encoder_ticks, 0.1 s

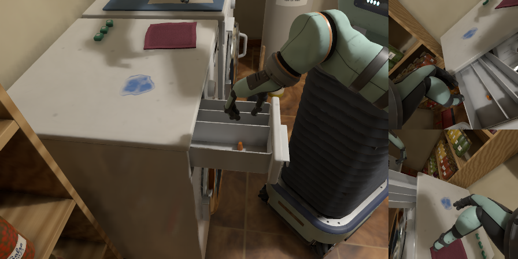R joints 37 132 -18 135 111 -51 64, 412 -324 1041, 0 0 -100, 100 0 0, 81, tips 13 -10 103, 18 89 104, 3 90 105. L joints 75 32 -53 103 78 -91 73, 519 -36 906, -6 -8 -99, -83 55 1, 23, tips 13 -21 105, 18 -56 105, 4 -57 105. Torso joints 187. Camera 833 264 1307, -36 -59 -72, -81 58 -7
2471,3545,1845,3583,3314,1466,2772,81,13,-10,103,18,89,104,3,90,105,2905,2417,1450,3214,2937,1016,2873,23,13,-21,105,18,-56,105,4,-57,105,187

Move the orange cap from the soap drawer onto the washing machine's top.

2470,3545,1845,3583,3314,1466,2772,81,13,-10,103,18,89,104,3,90,105,2867,2394,1451,3188,2922,1080,2766,24,13,-21,105,18,-57,106,4,-57,105,187
